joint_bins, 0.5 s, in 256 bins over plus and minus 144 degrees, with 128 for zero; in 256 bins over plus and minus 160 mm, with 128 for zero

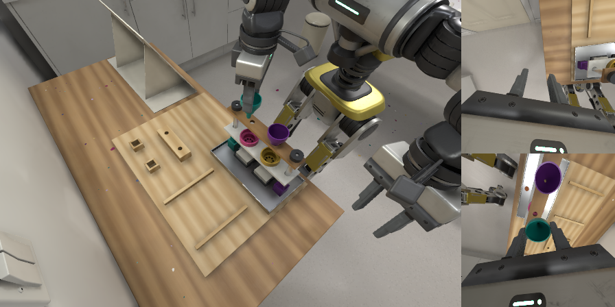R joints 103 1 -86 81 -78 96 128, 405 74 1063, 0 0 -100, 73 68 0, 47. L joints 91 87 -75 123 88 -98 -154, 357 389 1042, 18 10 -98, -13 -98 -12, 40. Torso joints 416. Base. Camera 627 380 1398, -28 -49 -83, -89 46 3

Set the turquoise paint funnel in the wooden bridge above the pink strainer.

128 128 128 129 128 127 130 104 128 128 128 128 128 128 128 92 128 128 128 128
